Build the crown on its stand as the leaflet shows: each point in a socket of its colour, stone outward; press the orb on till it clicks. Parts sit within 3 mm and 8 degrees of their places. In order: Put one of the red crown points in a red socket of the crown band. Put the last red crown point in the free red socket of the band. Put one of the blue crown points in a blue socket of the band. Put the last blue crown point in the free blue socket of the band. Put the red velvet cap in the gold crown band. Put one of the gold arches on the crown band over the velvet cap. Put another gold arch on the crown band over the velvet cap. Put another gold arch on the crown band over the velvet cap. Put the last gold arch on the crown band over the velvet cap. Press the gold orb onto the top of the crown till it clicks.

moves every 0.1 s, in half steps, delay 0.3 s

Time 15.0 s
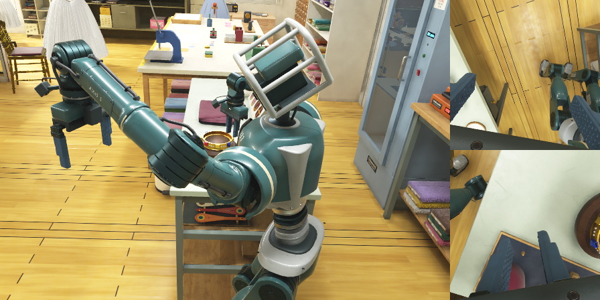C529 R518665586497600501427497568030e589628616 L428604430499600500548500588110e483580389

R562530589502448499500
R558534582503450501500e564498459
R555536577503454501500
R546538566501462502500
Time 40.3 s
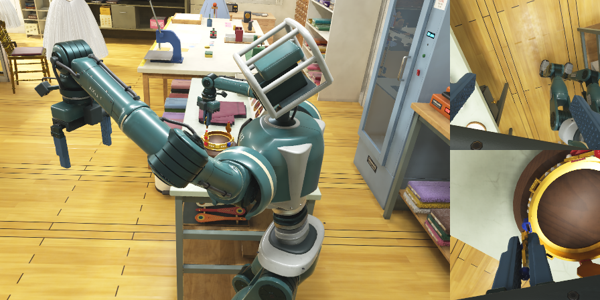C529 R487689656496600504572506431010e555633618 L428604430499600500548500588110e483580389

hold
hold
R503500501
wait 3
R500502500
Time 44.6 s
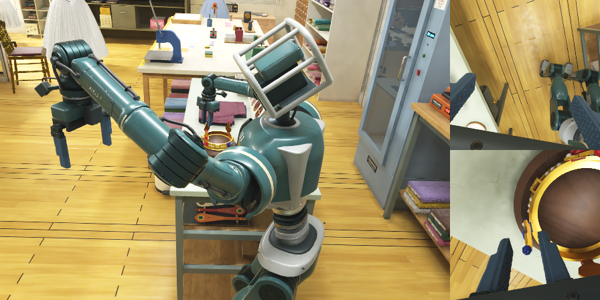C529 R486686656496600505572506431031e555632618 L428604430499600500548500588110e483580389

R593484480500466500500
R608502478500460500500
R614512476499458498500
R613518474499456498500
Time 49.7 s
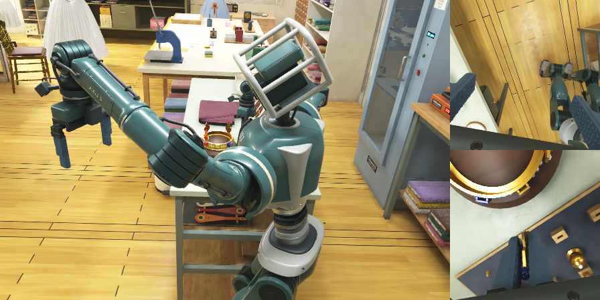C529 R529687636499600495531505595010e600629612 L428604430499600500548501588110e483580389

R465494484500422500500e465496512 Le501496497
R464500487500424500500e467498511
R467510487500430500500e467504511
R476518491500448500500e479504508
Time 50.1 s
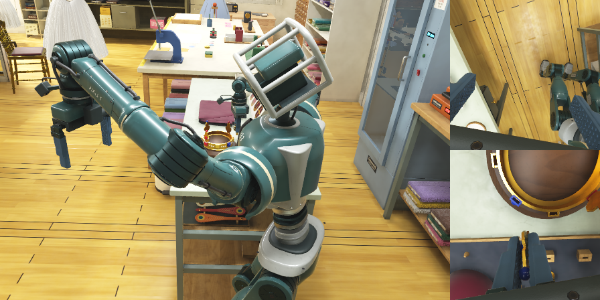C529 R522684633502600495474506597010e593630615 L428604430499600500548500588110e483580388

R488526496501472502500
R495522499501488502500
hold
hold
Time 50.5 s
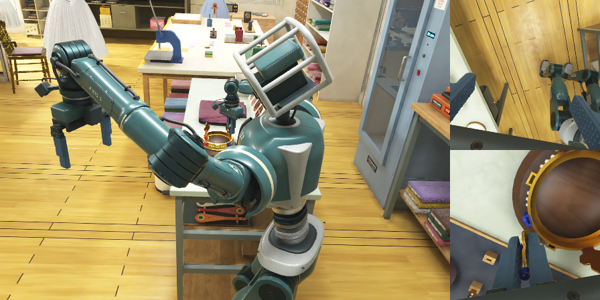C529 R515686630505600496432506573010e586630617 L428604430499600500548500588110e483580388

hold
R499502498
R499506498
R498510497497500499500
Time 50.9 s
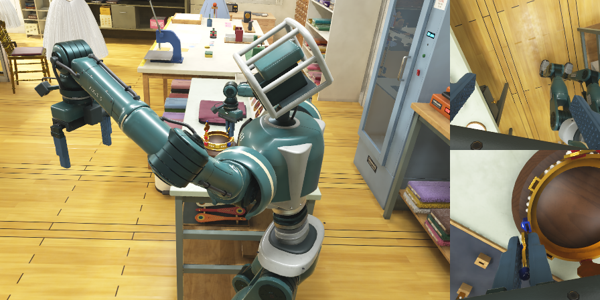C529 R514689630504600497428505569010e586631617 L428604430499600500548500588110e483580389

R498510497
R499510498
R499510498500502500500
R500510500
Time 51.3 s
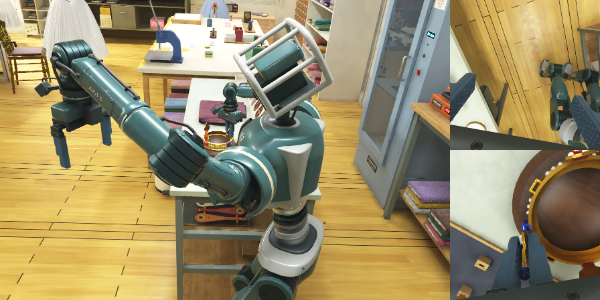C529 R514691630504600495428506569010e585631617 L428604430499600500548500588110e483580389

R500510500
R500510500
R500510500
R500510500
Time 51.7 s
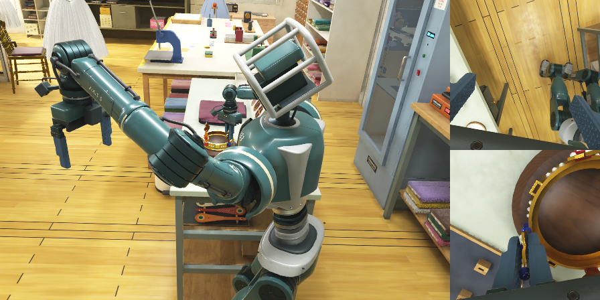C529 R514693629504600495428506569010e585631617 L428604430499600500548500588110e483580389

R500510500
R500510500
R500510500
R500508500
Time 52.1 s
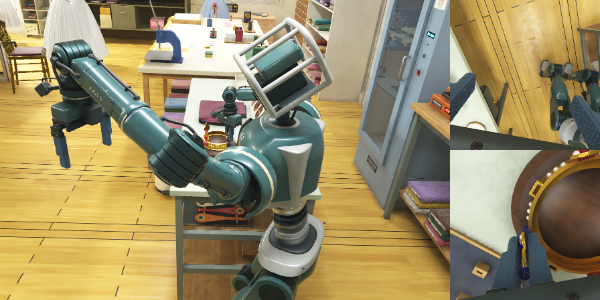C529 R514695629504600495428506569010e585632617 L428604430499600500548500588110e483580389

hold
hold
R500504500500500500522
hold
hold
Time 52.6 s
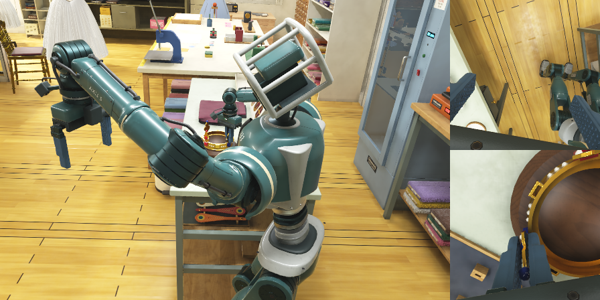C529 R514696629504600496428506569010e585632617 L428604429499600500548500588110e483580389

hold
hold
hold
R500496500
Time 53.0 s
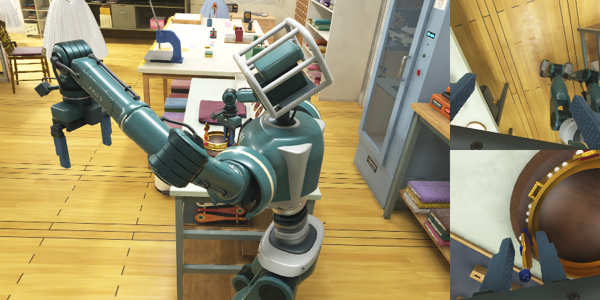C529 R514697629504600496428506569031e585632617 L428604430499600500548500588110e483580389

R500484500
R500470500
R500454500
R500440500
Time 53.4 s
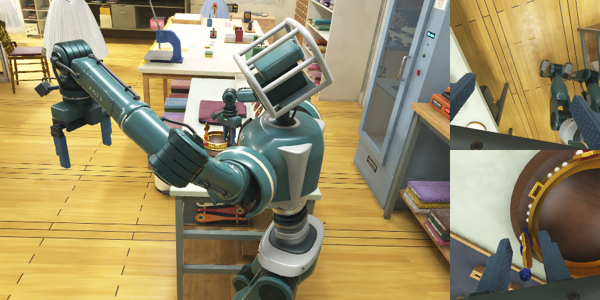C529 R514696629504600496428506569032e585632617 L428604430499600500548500588110e483580389

R502434499
R505434497
R519442484500496500500
R538454466501494502500
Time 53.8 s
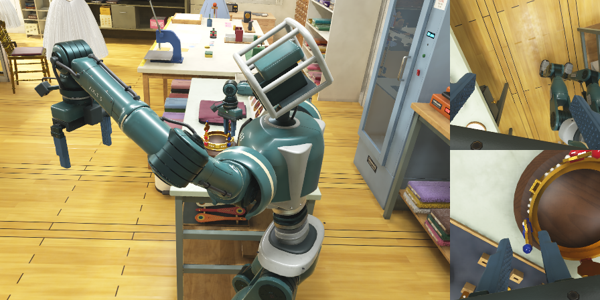C529 R514684629504600496428506569032e586630617 L428604430499600500548500588110e483580389

R560480445503492501500
R576504432504490502500
R580520427502488503500
R579524429502488503500
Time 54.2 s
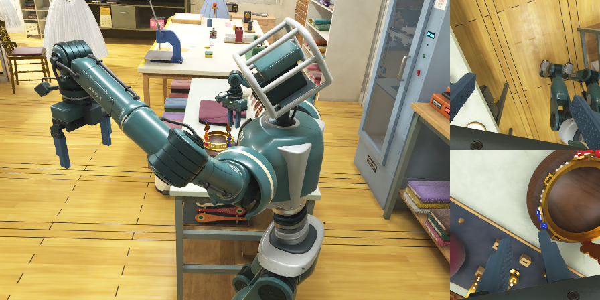C529 R520674624503600496426505567032e590629616 L428604430499600500548500588110e483580389

R568524438501490502500e574502456
R554520449501492502500e559506462
R538514463501494502500
R525510476500496500500
